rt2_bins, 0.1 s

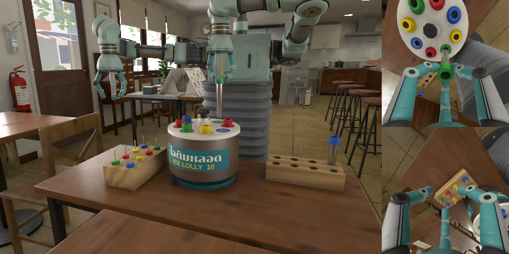R 439 -440 1008, 0 1 -100, -16 99 1, 56, tips 0 -36 147, 31 18 147, -31 18 147. L 367 -41 1068, 0 0 -100, -51 -86 0, 26, tips 0 20 146, 18 -11 146, -18 -11 146. Base. Camera 1276 107 1129, -93 -26 -25, -27 96 -1

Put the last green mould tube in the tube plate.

0 128 128 128 128 128 128 154 128 128 128 128 128 128 128 128 128 128 128 128 128 128 128 236 128 128 128 128 128 128 128 128 128 128 128 128
